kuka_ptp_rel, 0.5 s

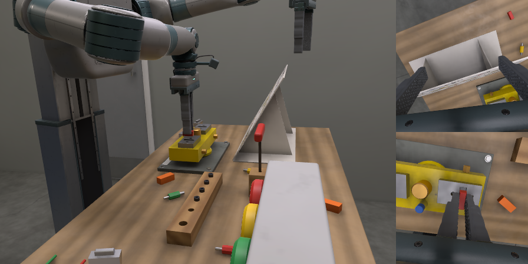R joints 80 24 -95 126 -103 88 -89, 430 -49 118, 0 1 -100, 20 -98 -1, 11. L joints 102 31 -92 76 99 -97 46, 706 218 338, 0 0 -100, 0 -100 0, 128. Torso joints 776. Base. Camera 915 -899 387, -45 85 -27, 89 46 -4

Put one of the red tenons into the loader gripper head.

R: PTP_REL {A1 -0.98, A2 -0.28, A3 -0.92, A4 -0.48, A5 -1.81, A6 -0.26, A7 0.04}
R: GRIP(0.2)
